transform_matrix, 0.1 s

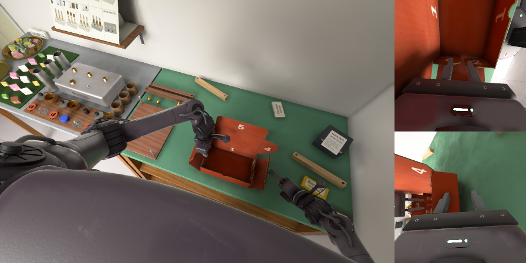R 449 -210 76, 61 54 -57, 1 -73 -69, 53. L 456 106 79, 2 -11 -99, -100 0 -2, 34. Base. Camera 116 23 840, 47 18 -86, 36 -93 0
right matrix: 0.791 0.006 0.612 0.449 -0.415 -0.728 0.545 -0.210 0.449 -0.685 -0.574 0.076; gripper: 0.053
left matrix: 0.001 -1.000 0.024 0.456 -0.994 -0.004 -0.105 0.106 0.105 -0.024 -0.994 0.079; gripper: 0.034
base: 0.000 0.000 0.000

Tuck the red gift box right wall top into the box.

right matrix: 0.791 0.006 0.611 0.450 -0.415 -0.729 0.545 -0.210 0.449 -0.685 -0.574 0.075
left matrix: 0.007 -0.999 0.049 0.449 -0.994 -0.012 -0.109 0.106 0.109 -0.048 -0.993 0.068; gripper: 0.036
base: 0.000 0.000 0.001
